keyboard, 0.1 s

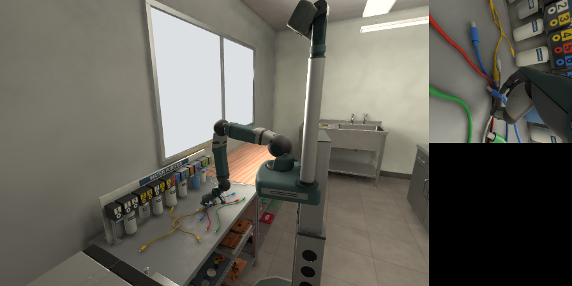R -67 752 1227, 3 89 45, -100 0 6, 5, tips 18 32 104, 18 60 105, 6 43 73. Base. Camera 768, -1 25 97, 100 4 0

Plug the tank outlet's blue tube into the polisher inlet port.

> f2 z5
